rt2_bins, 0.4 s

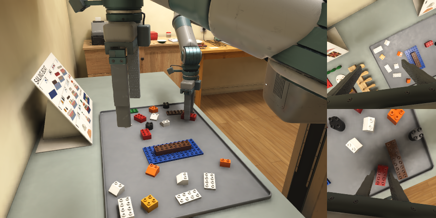R 411 -149 825, 0 0 -100, -31 -95 0, 43. L 574 350 1091, 0 0 -100, 0 -100 0, 128. Camera 487 804 1295, 3 -91 -42, -100 -4 0

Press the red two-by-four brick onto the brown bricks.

0 128 128 127 128 129 128 248 128 128 128 128 128 128 0
